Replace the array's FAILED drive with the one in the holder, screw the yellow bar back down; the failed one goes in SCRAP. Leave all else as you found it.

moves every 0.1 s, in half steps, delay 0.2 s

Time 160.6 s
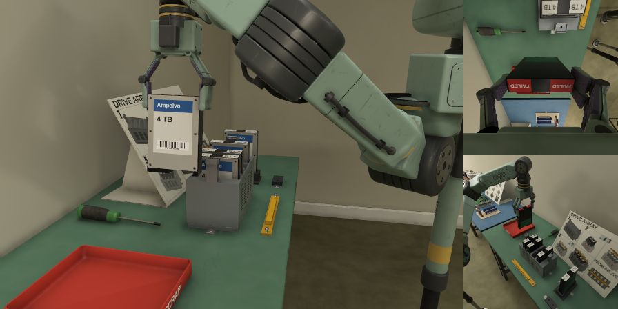C515 R471528422496599485597500477101e515501358

R455552410481500504500e514522465
R456550412481502504500
R455554410481502504500
R454552412483500504500
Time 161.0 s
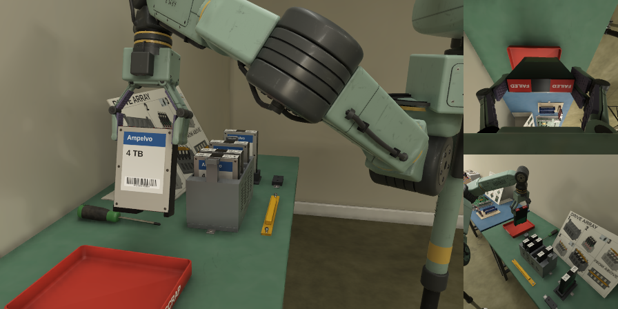C515 R461540403494596473597500477101e518506350

R458548418483500504500
R462540429485500504500
R471532444487500504500
R479522459492500503500
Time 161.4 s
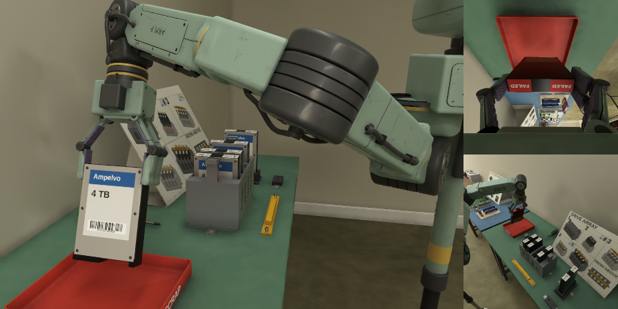C515 R452551386491592462597499476101e520510345

R488510480
R497498496498500502500
hold
hold
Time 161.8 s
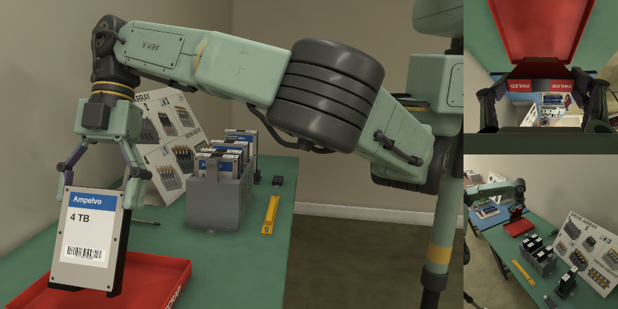C515 R449554380490591460597500476101e521512344

hold
R499512494
R497528488
R496542479
R495542479
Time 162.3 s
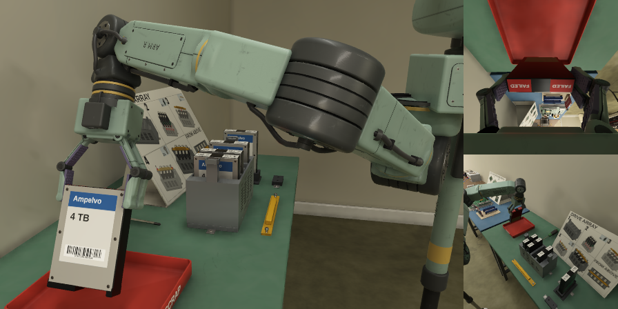C515 R449556379490591459597500476101e521513343

R496534483
R499522492
R503514506502500500500
R507514523506500499500e498500502
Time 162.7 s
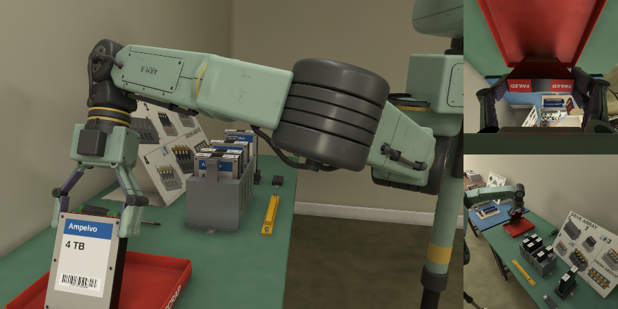C515 R448564375490591459597500476101e522517340

R510526537515500496500e500496502
R511536544523500493500e500508496
R513550544529500492500
R511564540531500492500
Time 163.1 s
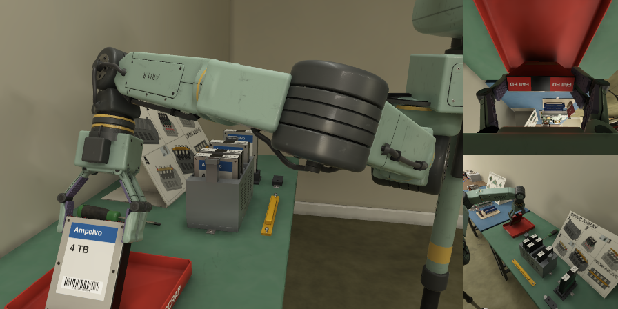C515 R450568381491593464597500476101e521517341

R510570537531498492500
R508570535533500492500
R507562527529500492500
R506554519525500495500
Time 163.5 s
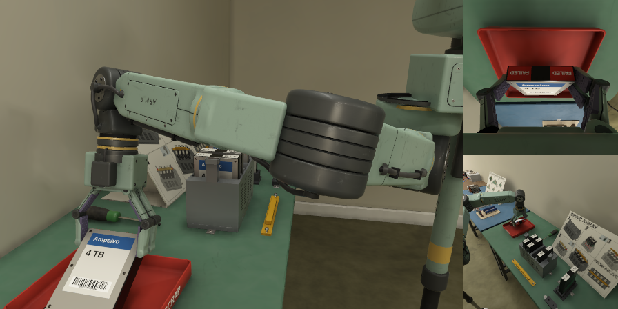C515 R452581390497599485597500476101e521527338

R503544510519500496500
R501530506515500496500
R500516502508500497500
R500504502
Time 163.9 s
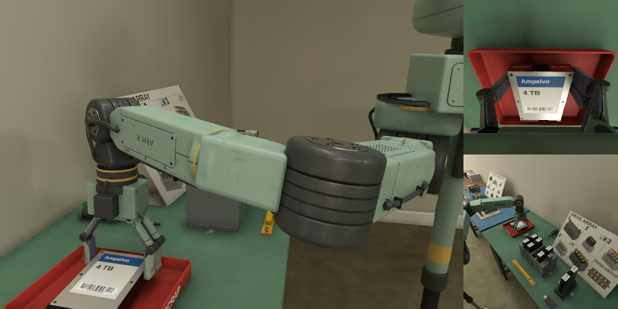C515 R453590392499600497597500476101e522535335

hold
hold
R500498500500500500500
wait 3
R500496500
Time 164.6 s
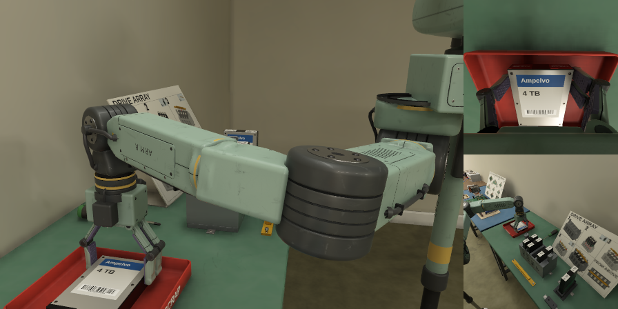C515 R453591392500600499597500476101e522535335

hold
hold
hold
R500500500500500500519
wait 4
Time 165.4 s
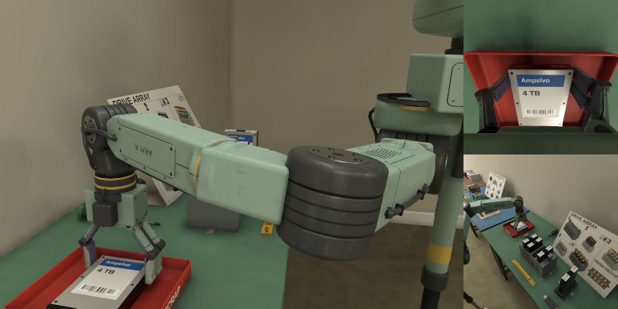C515 R453591392500600499597500476109e522536335

hold
R500496500
R502482502502500500500
R503462506
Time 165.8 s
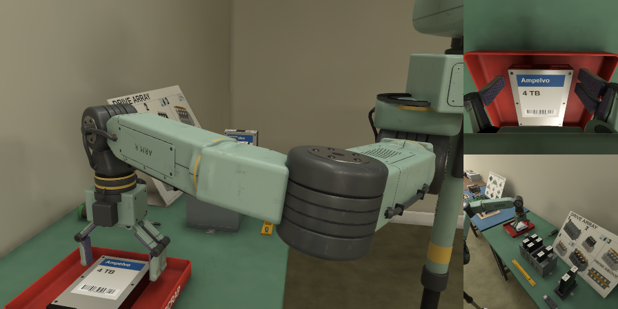C515 R453590392500600499597500476120e522535335

R508436517
R514420536
R525414559
R533414579500500498500
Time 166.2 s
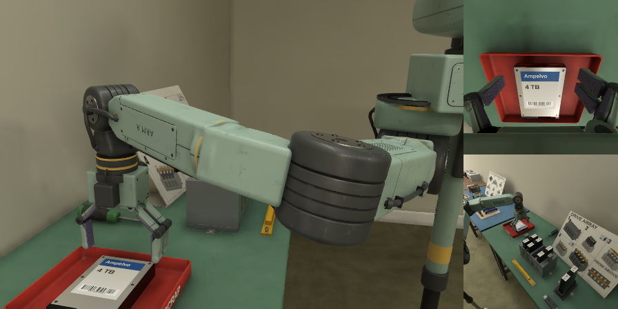C515 R455577397499600500597501476120e522530337

R537418589
R539422593
R540432598
R544442604
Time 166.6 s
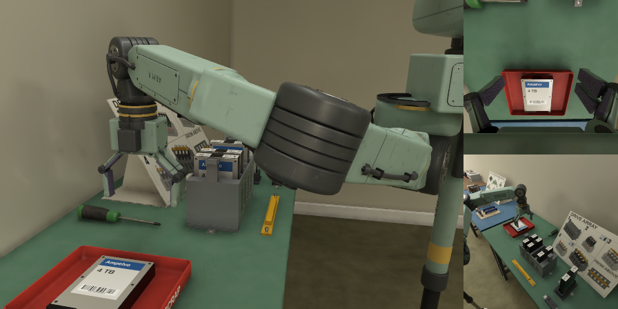C515 R461562413500600500597500476120e516519344

R545456608
R547466611500498500500
R548480615
R548490617
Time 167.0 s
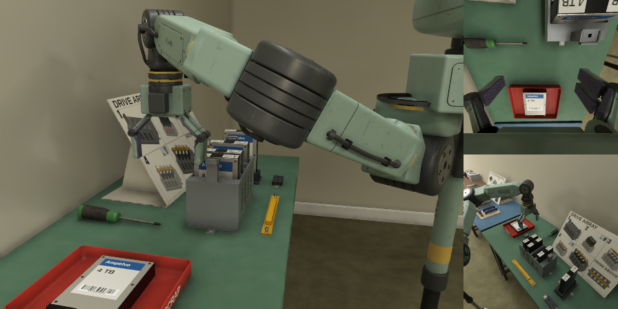C515 R472551439500600499597500477120e510510357

R548498617502500498500
R550500619e457500587
R550500617e456512595
R550500619e463504602
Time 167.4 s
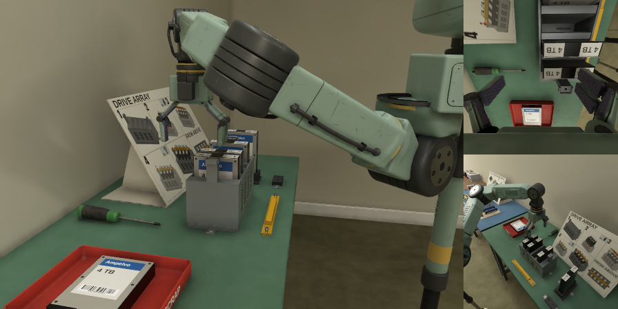C515 R480550460500600499598500478120e502507374

R548502619
R550500619502498500500
R550500619e482512615
R550500617e486524617
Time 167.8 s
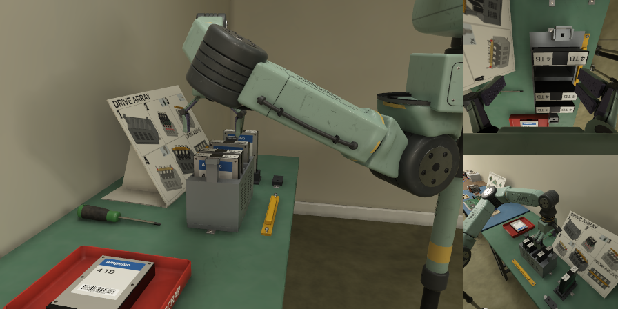C515 R492550487500600499598500479120e496506396

R548502617
R548502617
R544500604
R539502591
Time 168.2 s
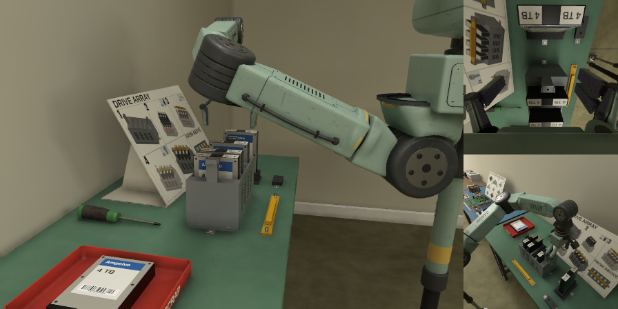C515 R502550511501600499598499479120e495508420

R528504570
R518504549
R509502525
hold
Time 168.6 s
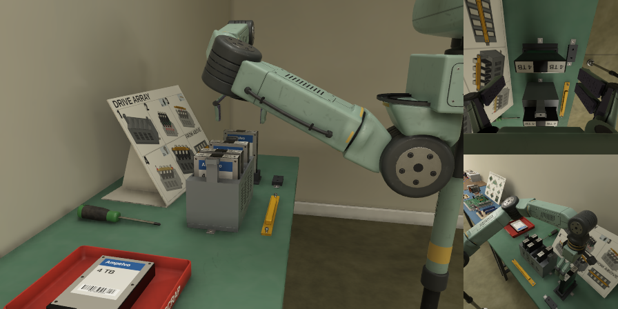C515 R508551524500600500598500479120e499508436

hold
R498500500500498500500
hold
R500500500
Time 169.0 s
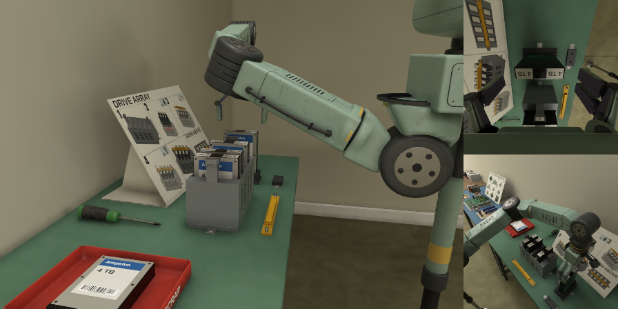C515 R508551525500600500598500479120e500508437

hold
hold
R500516500
R500532500
R500546500
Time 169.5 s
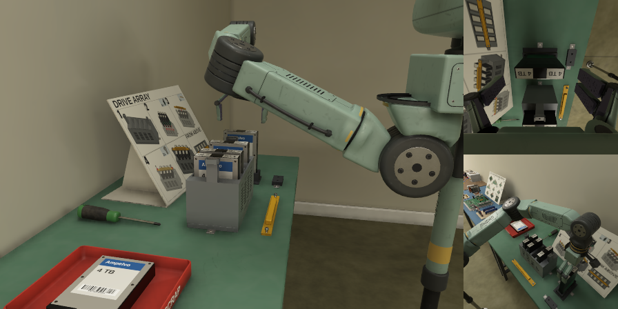C515 R508553525500600500598500479120e500509437

R500548498
R500540500
R498528500
R500514500
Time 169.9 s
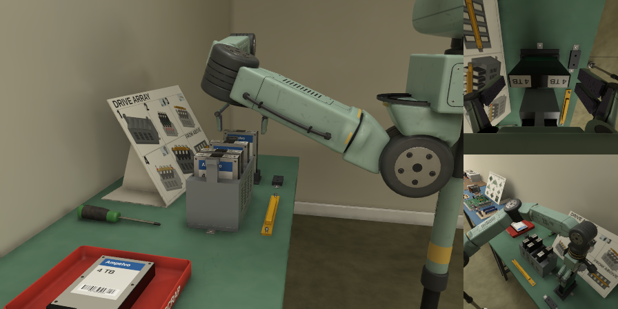C515 R508561525500600500598500479120e498513436

hold
R500500500
hold
R500500500500500500460
R500500500500500500460
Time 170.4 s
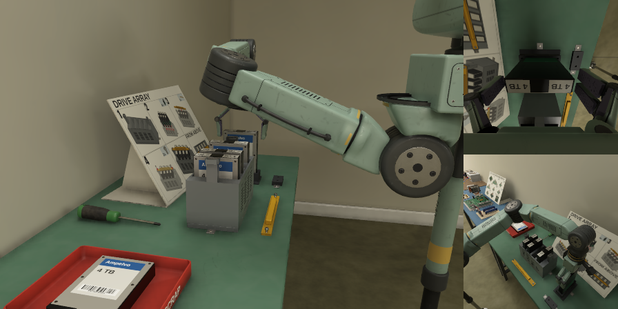C515 R508563525500600500598500479120e497514436

R500500500500500500460
R500500500500500500460
R500500500500500500460
R502500500500500500490
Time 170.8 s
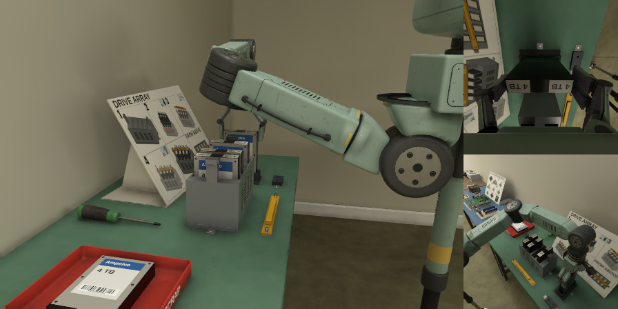C515 R507563525500600500598500479101e497513436

R502500500500500500490
R502500500500500500490
hold
hold
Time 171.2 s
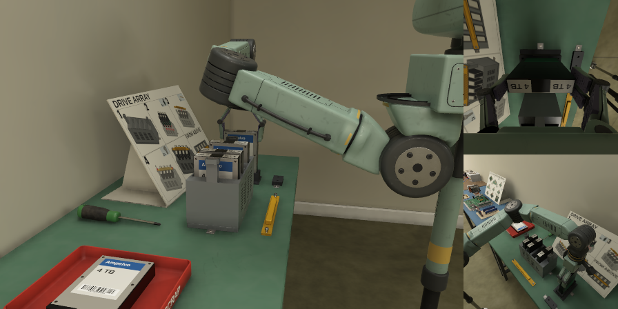C515 R507563525500600500598500480101e497513436

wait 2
R500490500
R500474500
R500448500
R500428498
R497406488
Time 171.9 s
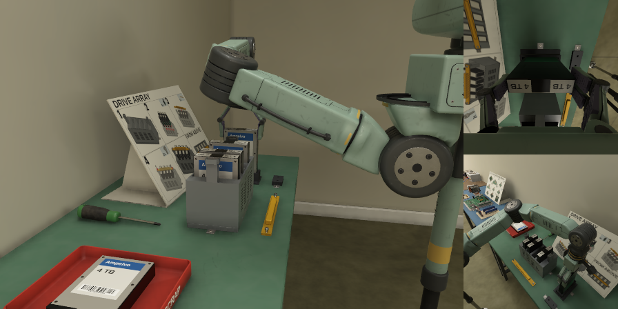C515 R507557525500600500598500479101e498512436

R497394477
R492386467
R491394457
R487402442
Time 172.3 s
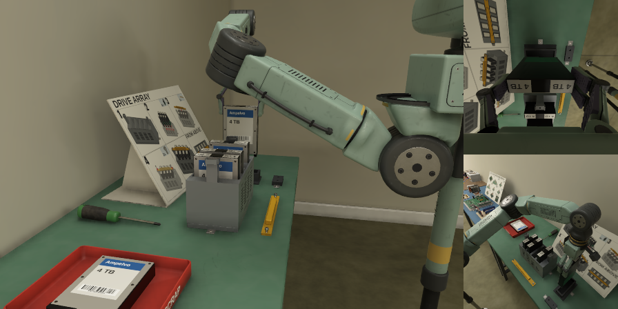C515 R506536520500600500598500479101e502503434

R483416425
R479446409
R476472396
R476488386
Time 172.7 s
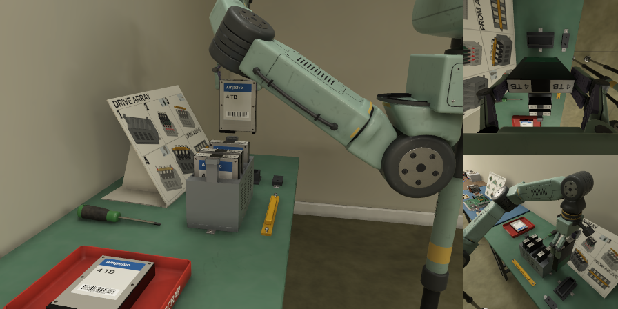C515 R503522504500600500598500479101e503496423

R475494388
R478496397
R479498407
R485498428
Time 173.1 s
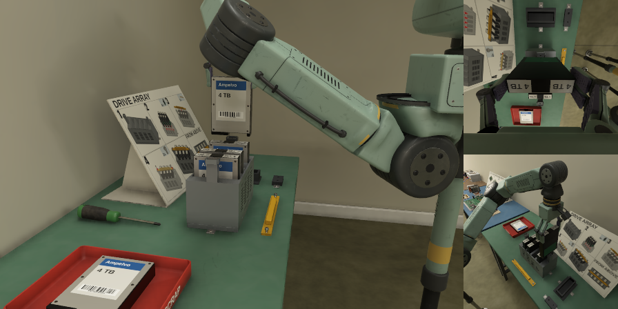C515 R499521484500600500598501479101e501497401

R488498448
R493496473
R497498492
hold
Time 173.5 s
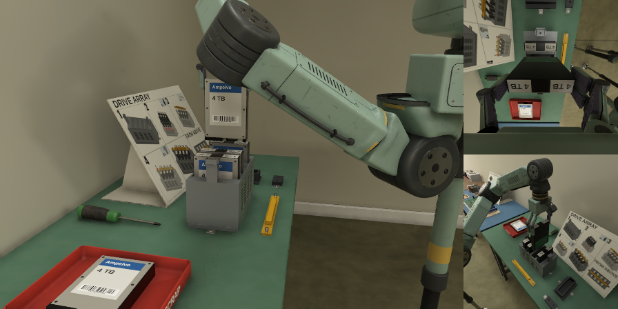C515 R496521472500600500598500479101e501499391

hold
hold
R500514500
R500536500
R500556500
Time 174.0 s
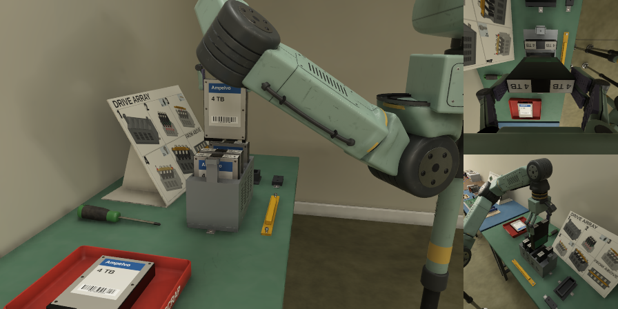C515 R496522473500600500598500479101e500499391

R500558500
R500548500
R500530500
R500518500
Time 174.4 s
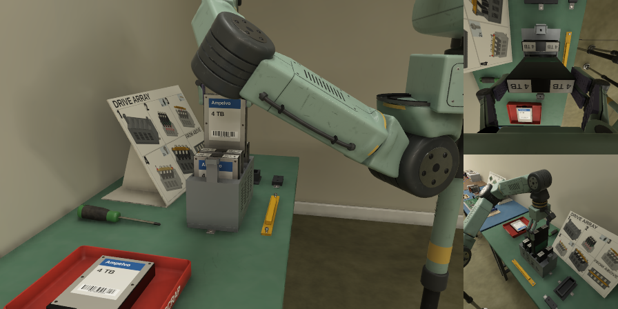C515 R496533473500600500598500480101e498505388

R502518500
R502532500
R500548498
R500570498
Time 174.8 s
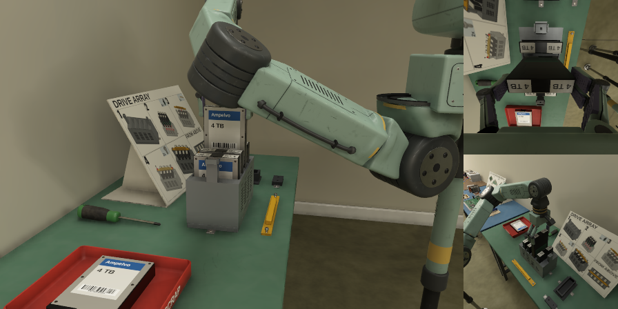C515 R496539473500600500598500479101e497507387

R500582500
R500576500
R500556500
R502534498
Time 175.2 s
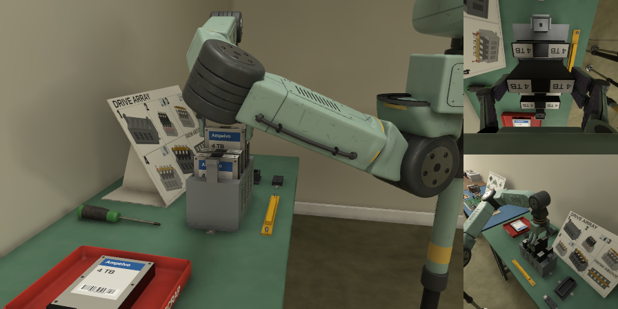C515 R496556473500600500598500479101e495515385

R502520500
R500512500
R500514500
R500520500
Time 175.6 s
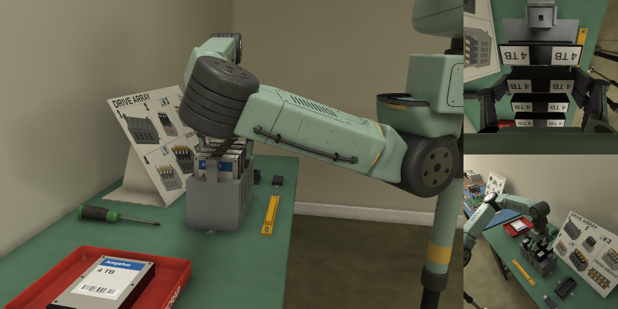C515 R496561473500600500598500480101e494517384

R500524500
hold
hold
hold
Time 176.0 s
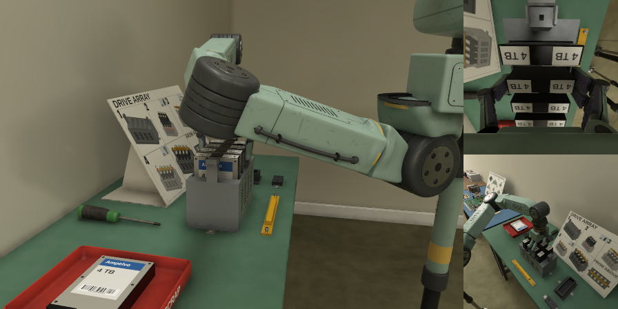C515 R496562473499600500598501480101e494517384

R500506500
R500494500
R502492500
hold
hold
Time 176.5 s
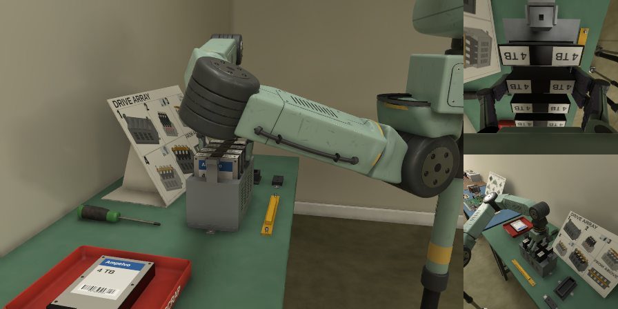C515 R496562473499600500598501480101e494517383

R500496500500500500500
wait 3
R500500500500500500519
hold
hold
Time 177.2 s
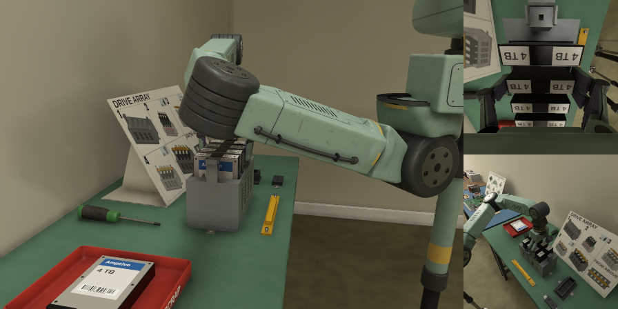C515 R496562473499600500598501480102e494517383

hold
hold
hold
R502494500
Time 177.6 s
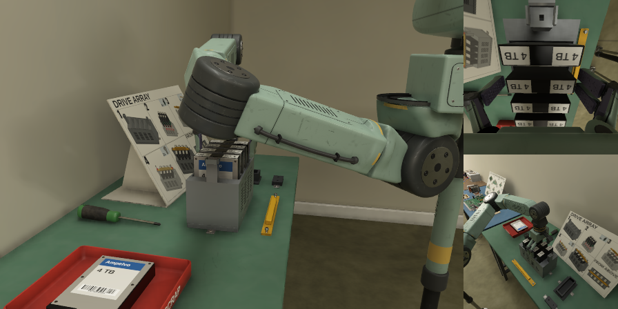C515 R496562473499600500598501480120e494517384

R502480500498500498500
R500464500
R498454500
R500452500
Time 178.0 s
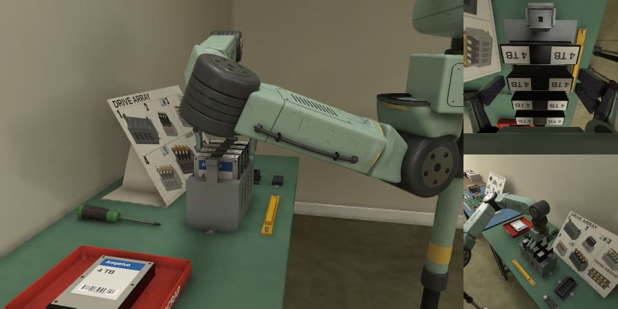C515 R496557473500600500598500480120e494515384

R500458500
R500470500
R500484500
hold
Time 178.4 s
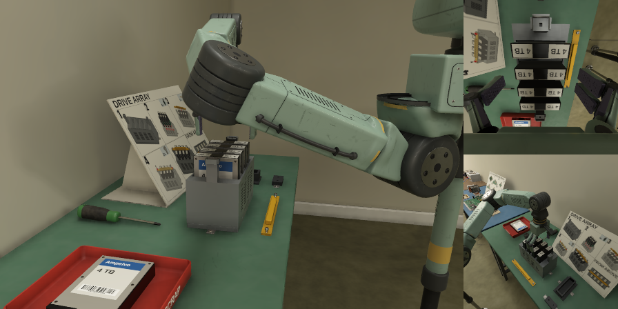C515 R496549473500600500598500480120e496511385

hold
R519500490500500500460
R543498481500500500460
R572496469500500500460
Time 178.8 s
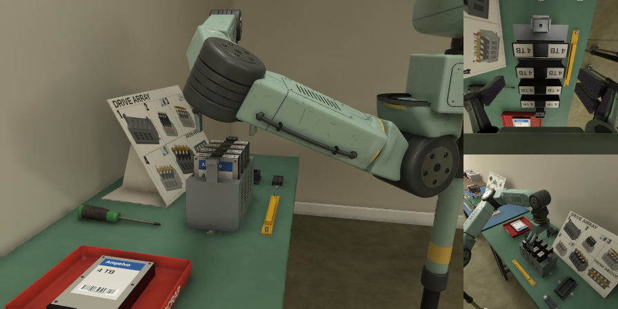C515 R497549472500600500598500479119e496511385

R591496461500502500460
R604510454500500500460
R602530456500500498460
R570564470500500498460
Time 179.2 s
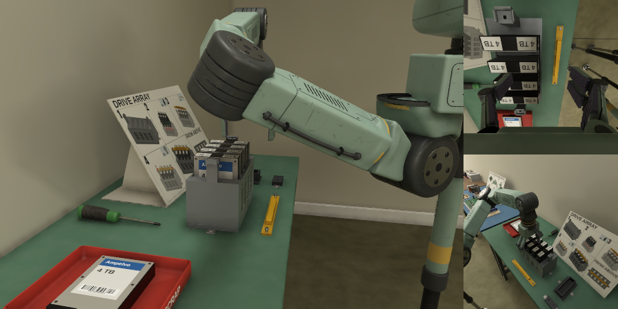C515 R515549465499600500598501479090e499509378

R530588488500500498460
R508586497498500498468
R502564500
R502532500
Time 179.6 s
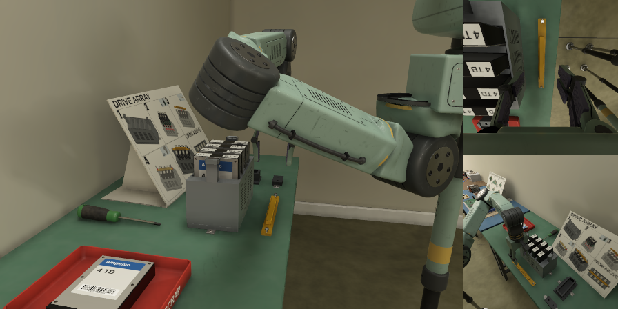C515 R524566461500600499598500479049e498513375

hold
hold
hold
hold
R500518500
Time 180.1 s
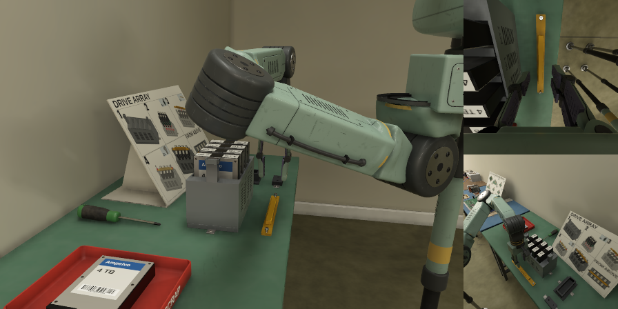C515 R524568461500600499598500479040e498515375

R500540500
R500564500
R498576500
R500574500
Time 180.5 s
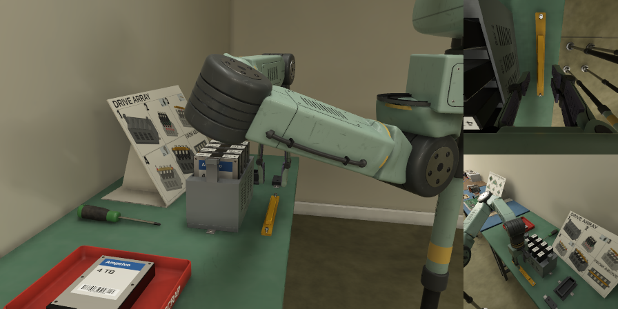C515 R524578461500600499598500479040e496518375

R502564500
R502544500502500500500
R500530500
R498514500
